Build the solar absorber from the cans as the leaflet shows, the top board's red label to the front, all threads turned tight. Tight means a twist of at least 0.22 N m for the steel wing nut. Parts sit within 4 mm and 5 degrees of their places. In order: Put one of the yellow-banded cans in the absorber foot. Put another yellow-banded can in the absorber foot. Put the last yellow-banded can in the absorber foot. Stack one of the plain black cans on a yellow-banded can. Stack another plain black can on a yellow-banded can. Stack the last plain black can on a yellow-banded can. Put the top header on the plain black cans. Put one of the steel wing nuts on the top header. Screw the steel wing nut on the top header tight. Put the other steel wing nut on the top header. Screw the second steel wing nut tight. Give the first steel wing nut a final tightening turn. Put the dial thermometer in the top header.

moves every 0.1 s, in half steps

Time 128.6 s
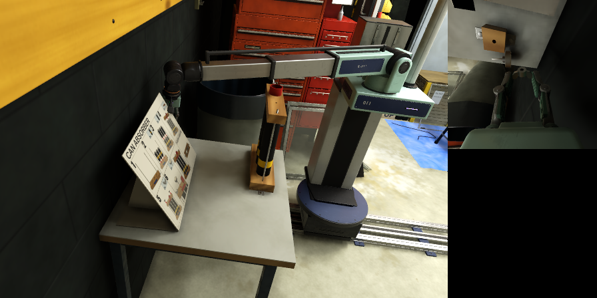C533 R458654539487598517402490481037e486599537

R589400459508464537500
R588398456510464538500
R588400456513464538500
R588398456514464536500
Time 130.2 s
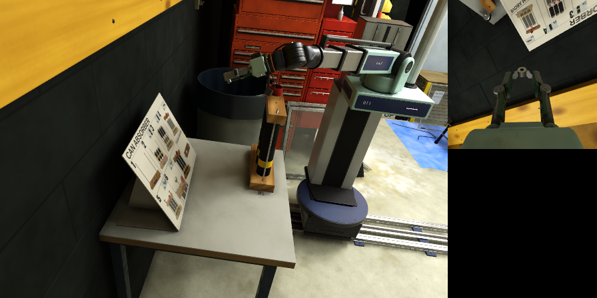C533 R516592510411543515467461414037e585570517

R592466412534484538500
R593478404535486539500
R594486397535488539500
R595494396535490539500
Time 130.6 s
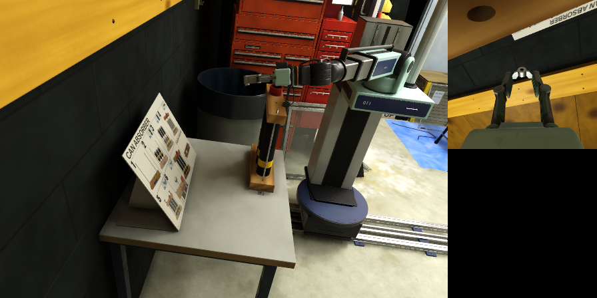C533 R532588494403519514481474405037e603577506

R594496393535492539500
R593496395538494538500
R593496395536496537500
R586500404533498535500
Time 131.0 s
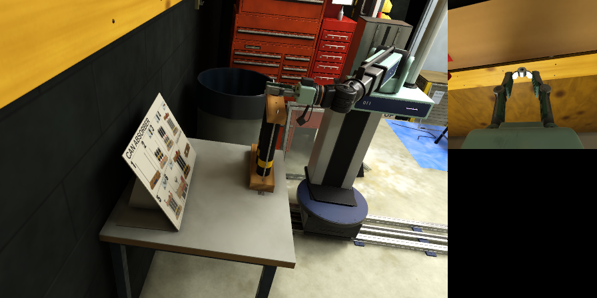C533 R548587478401495512488491401037e617588492

R573508418529500530500
R547516446518500520500
R525522473510500510500
hold
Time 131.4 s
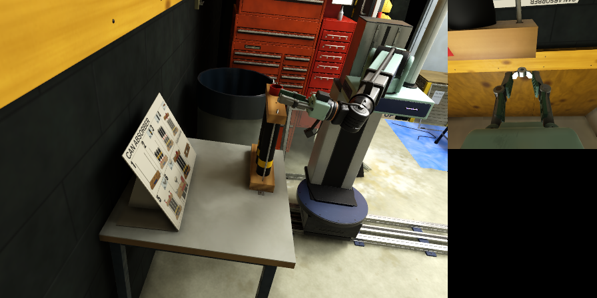C533 R556590469402483511489500401037e625597484

R501510498
hold
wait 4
R499502502
R499504502
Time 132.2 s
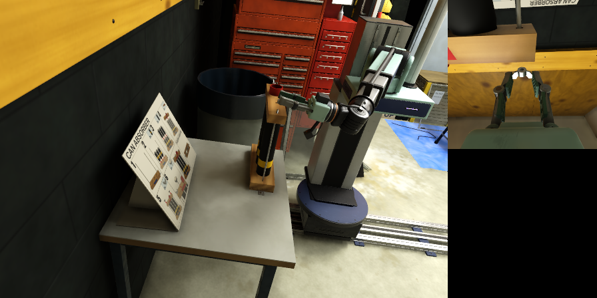C533 R556591469402483511489500401037e625598484

R499508502
R500514500
R498518499
R497522501
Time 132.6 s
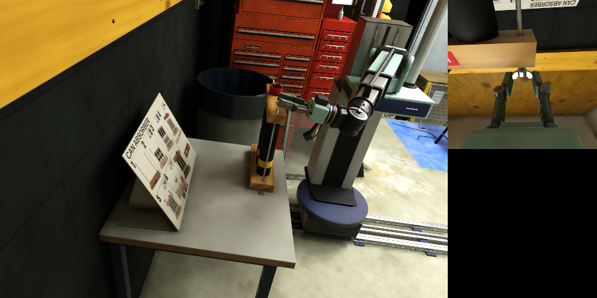C533 R555593469402483511489500401037e625600484

R497520501
R497518501
R500514500
R500512500
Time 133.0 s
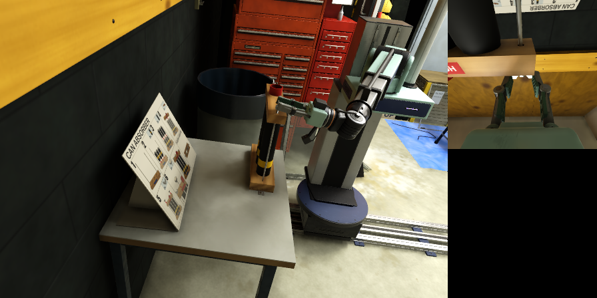C533 R555596469402483511489500401037e624602484

R500508500
R500506500
hold
hold
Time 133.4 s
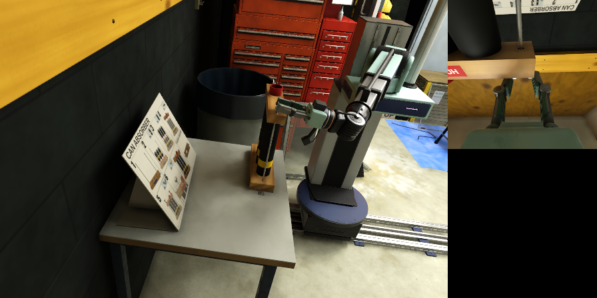C533 R555597469402483511489500401037e624603484

hold
R500502500
R500504500
R500506500
R500508500502500501511
hold
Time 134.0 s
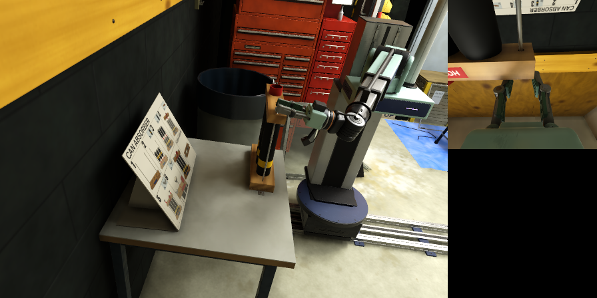C533 R555597469402483511489500401037e624604484

hold
R500502500500500500500
hold
hold
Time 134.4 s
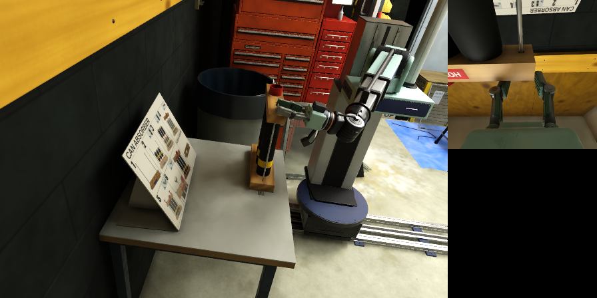C533 R555598469402482511489500401048e624605484

R500500500
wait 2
R500484500498500499500
R500470500494500494497
R497464501474498481500
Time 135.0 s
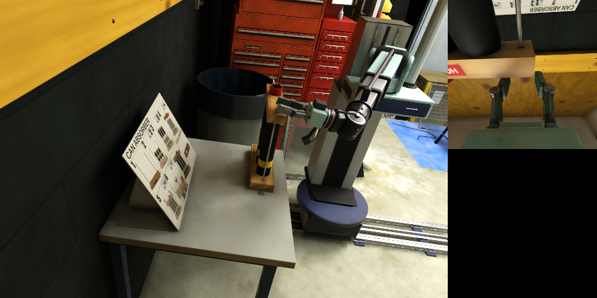C533 R555595469402484511489499401048e624603484

R497468501450498462495
R497480501426502444500
R497488501412508433500
R498492499406518427500
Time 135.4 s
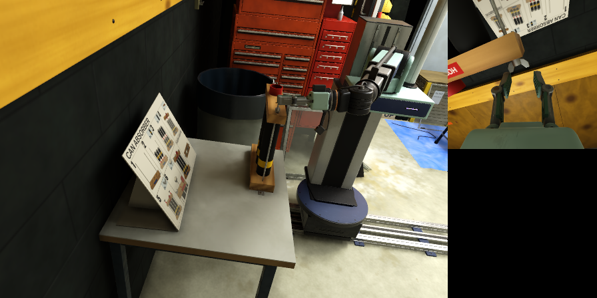C533 R554592469402514512484470406043e624585483

R498494499405528424495
R500498496409538422500
R502502489413546422497
R498506487420556422500
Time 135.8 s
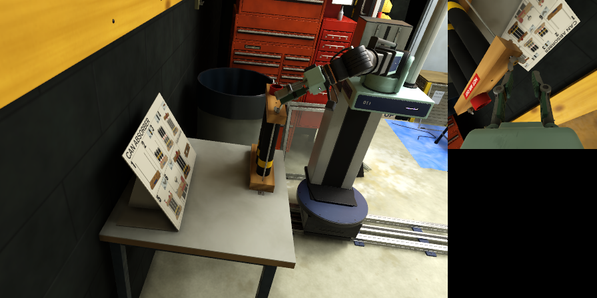C533 R555590471424565510443442442037e614561484

R494506487428566421496
R489506491436574419500
R490504497446580418497
R494504499457582419500
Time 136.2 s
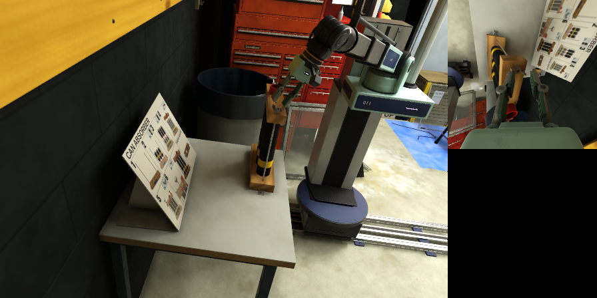C533 R554591469464593504407465491031e593546484

R495506501469578422500
R496514502482562439500
R496522502490542457500
R497526501497522477500
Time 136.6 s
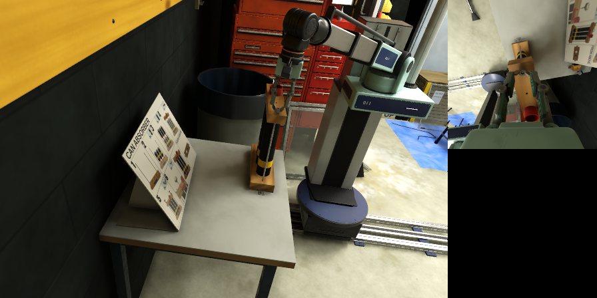C533 R553593469497600500403497525031e573542485

R500522500499510490469
R500518500
R500520500
hold
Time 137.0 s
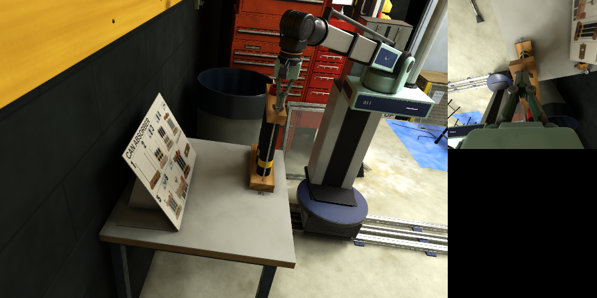C533 R553594469500600499404500528000e571544485

hold
hold
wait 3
R498502499500500500500
hold
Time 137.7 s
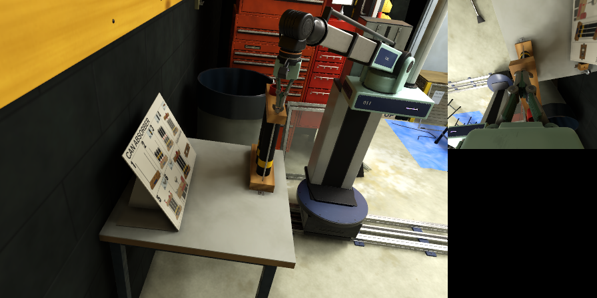C533 R553594469501600499404501528000e571543486

hold
hold
hold
R500496500502492501500
R500490500500478500511
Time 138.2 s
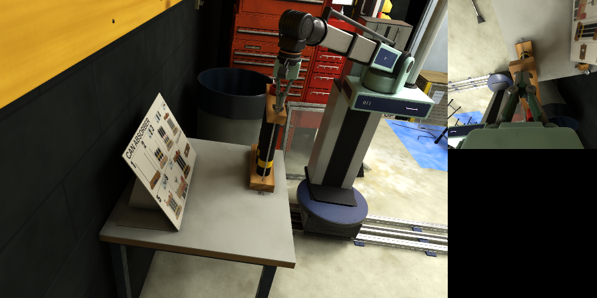C533 R553594469501600499404501527000e571543486

R498488499500444500500
R498492499500410500520
R498496499502386501500
R498498499501376503508
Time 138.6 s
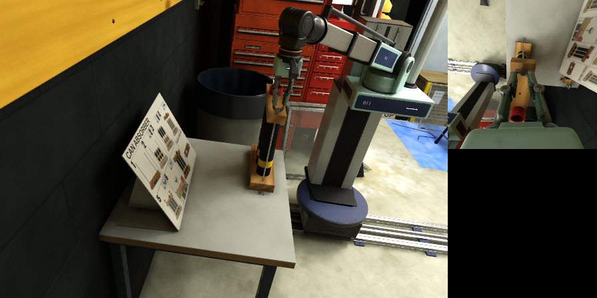C533 R553592469501600500401501487020e571542485

R498498499501376503500
R497500501502382501500
R500510500502408501500
R500520500502438501500
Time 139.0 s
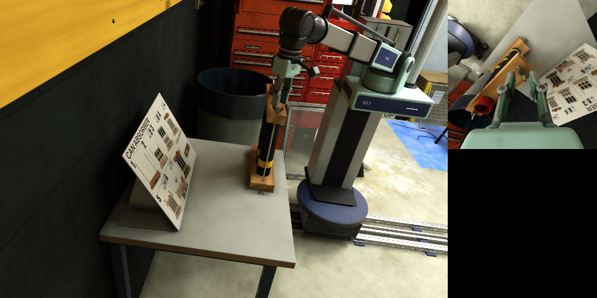C533 R553592469500600501429500429028e571542485

R500524500500466500500
R500522500500486500472
hold
R500508500
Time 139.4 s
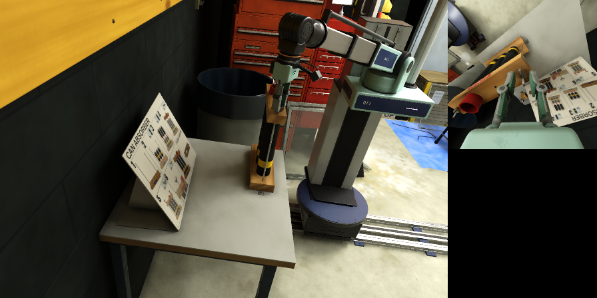C533 R553596469500600501441500420027e571545485

R500502500500500500500
hold
hold
hold
hold
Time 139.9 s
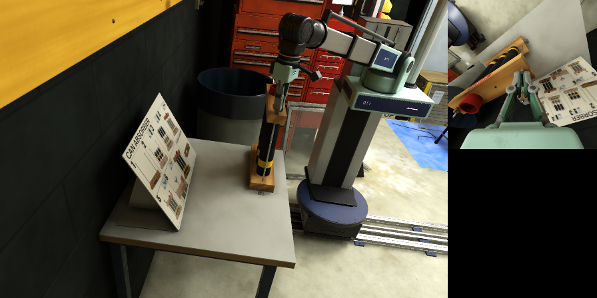C533 R553596469500600501441500420004e571545485

R500504500500546500500
R500504500500592500500
R500502500500630500500
R500502500500644500500
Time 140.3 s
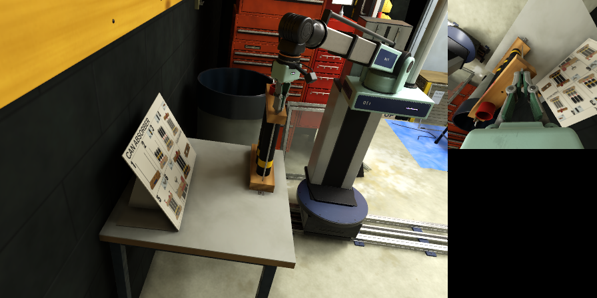C533 R553596469500600501415500447004e571545485

R500502500499650502500
R500502500499650502500
R500502500499650502500
R500502500500650500500
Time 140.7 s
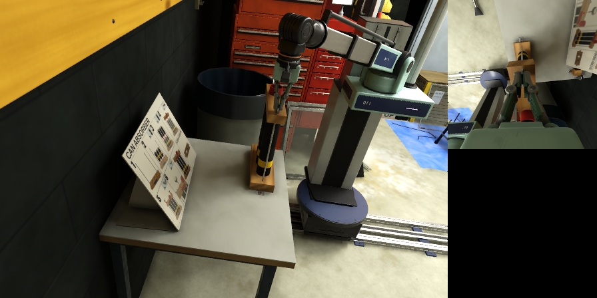C533 R553596469499600501404499527004e571545485

R500502500500650500500
R500502500499650502500
R500502500499648502500
R500502500499648502500
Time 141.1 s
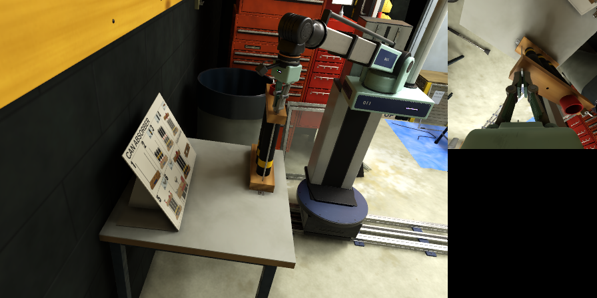C533 R553596469500600501456499590004e571545485

R500502500499648502500
R501502498499650502500
R501502498499650502500
R501502498499648502500
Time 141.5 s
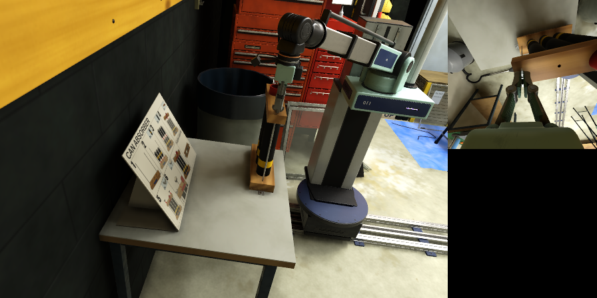C533 R553596469500600501537499593004e571545485

R501502498499648502500
R501502498499640502510
R501502498499602502507
R501502498500558500500
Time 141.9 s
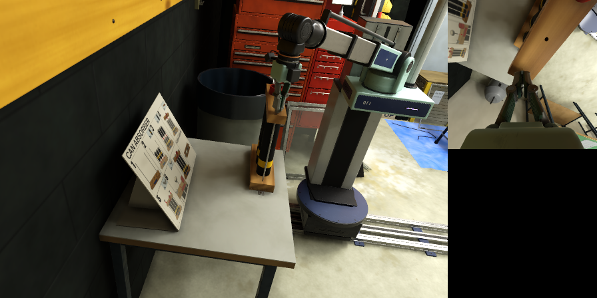C533 R553596469500600500591500541004e571545485

hold
hold
hold
hold
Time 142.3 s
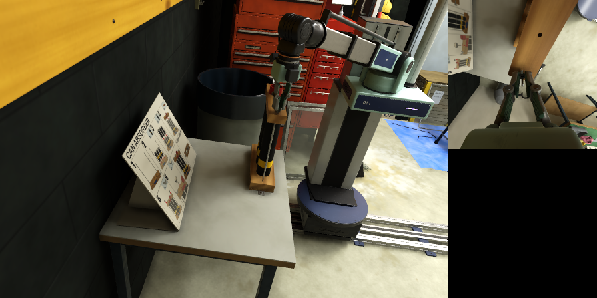C533 R553596469500600500595500531013e571545485

hold
R498500499
R498492499
R502482501
R518478506
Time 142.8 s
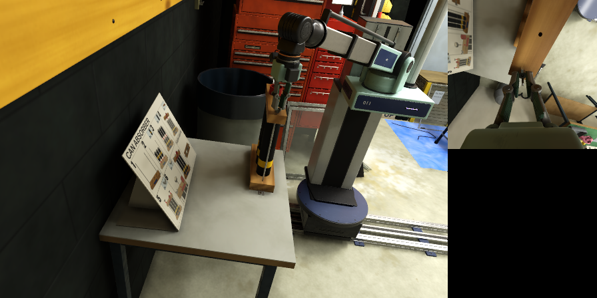C533 R553595469500600500595500532013e571544485

R535482511
R541492512
R535496511
R521500508
